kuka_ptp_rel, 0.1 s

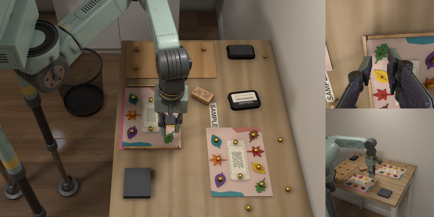R joints -49 106 77 127 69 91 13, 573 -110 61, 0 0 -100, -100 5 0, 24. Torso joints 568. Base. Camera 547 -791 1016, 0 61 -79, 100 0 0

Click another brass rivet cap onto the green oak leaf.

PTP_REL {A1 0.52, A2 0.16, A3 0.01, A4 -0.61, A5 -0.10, A6 0.10, A7 0.05}
